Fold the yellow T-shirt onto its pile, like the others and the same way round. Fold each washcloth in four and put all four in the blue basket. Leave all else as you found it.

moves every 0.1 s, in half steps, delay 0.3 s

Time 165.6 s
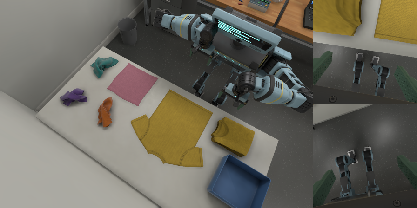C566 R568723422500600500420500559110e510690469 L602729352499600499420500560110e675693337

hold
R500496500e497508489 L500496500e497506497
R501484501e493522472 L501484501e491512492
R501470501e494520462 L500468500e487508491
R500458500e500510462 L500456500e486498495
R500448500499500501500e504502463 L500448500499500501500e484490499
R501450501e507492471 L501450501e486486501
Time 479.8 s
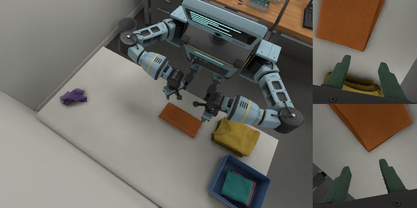C566 R525752373500600500414500449050e463684418 L571752338499600500546500589050e642688309

R492496506500506500500 L473500494500476500500
R490496507500508500500 L471500493500474500500
R488494510500508500500 L471502493500474500500
R486492512500508500500 L470502494500470500500
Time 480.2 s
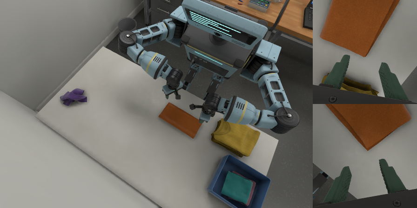C566 R524751374500600500412500452050e462684419 L567752337500600500532500595053e638689309

R483492512500508500500 L469502495500468500503e466494504
R482492513500508500500 L469502495499468499500
R479490516500510500500 L470502497499466499500
R479490516500510500500 L469502498500464500500
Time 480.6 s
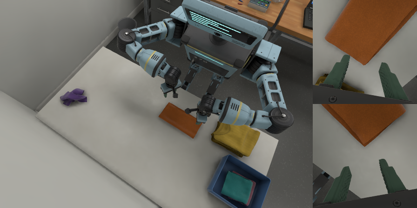C566 R521750376500600500409500458050e460683423 L560752335500600500512500599053e632689310

R478490518500510500500 L470506500500464500503
R475488518500510500500 L472506504500464500500
R474488519500510500500e490492534 L473504505500464500500
R474488519500510500500e489488539 L476504508499464501500
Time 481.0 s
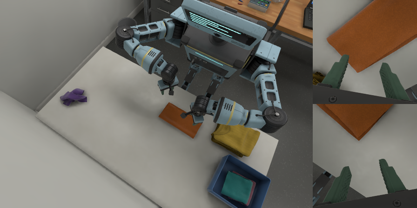C566 R517748380500600500407500464050e458683429 L553753335501600500486500599056e626689310

R472488521500512500500 L478508509499464501500
R471488522500520500500 L479512511500464500500
R467484524500528500500 L478512512500466500500
R466484528500530500500 L481522515500468500500e473502508
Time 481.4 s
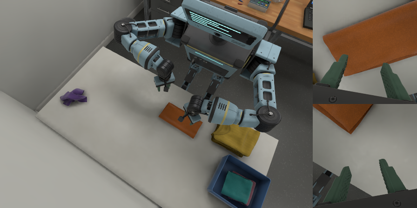C566 R511745383500600500404500471050e455682437 L547754336500600500459500591059e620689312

R466482528500530500500 L481528515500468500500e473508508
R466484525501530501500 L483530512500470500500e478514506
R467486524501528501500 L488532510500472500500
R474488519500526500500 L492530506499476501500
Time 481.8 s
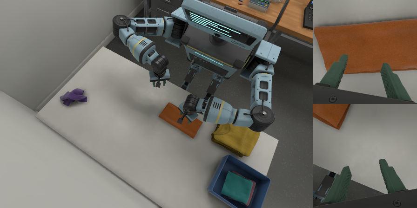C566 R504742389500600499401500490050e453682447 L543757339500600500436500577059e614690313

R479488516500524500500 L496530504500480500500
R485492510500520500500 L499528501500488500500
R489494506500518500500 L500526500
R492494506500518500500 L500526500
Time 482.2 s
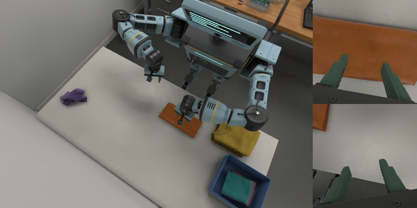C566 R497739394500600499401500511050e451682457 L540764341500600500421500562059e610694314

R495496506500514500500 L500522500
R497498503500508500500 L500512500
hold
hold
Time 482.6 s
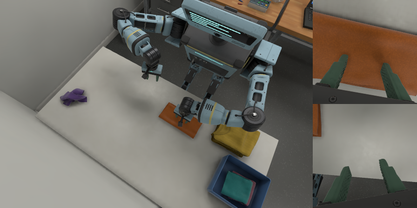C566 R494737396500600499403500526050e451682461 L540770341500600500418500557059e610697314

hold
L500502500
L500506500
L500508500
L500508500
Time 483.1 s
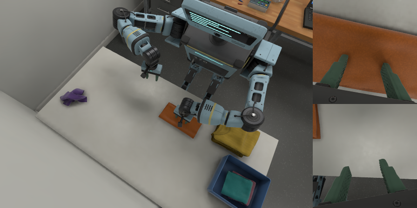C566 R494737397500600499404500530050e451682462 L540772341500600500418500558059e610698314

L500510500
L500510500
L500508500
hold
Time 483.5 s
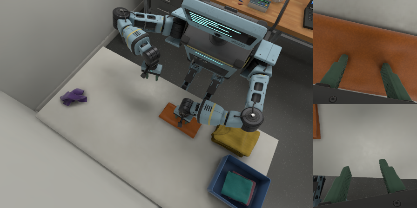C566 R494737397500600499404500530050e451682462 L540773341500600500418500558059e609699314

L500508500500500500495
hold
hold
hold
L501508499501500499494
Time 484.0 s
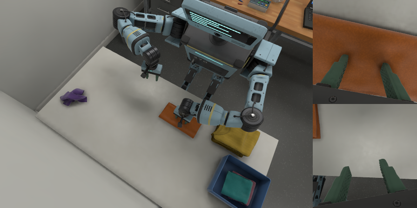C566 R494737397500600499404500530050e451682462 L539773341500600500418500557054e609699314

hold
hold
hold
L501508499500500500495
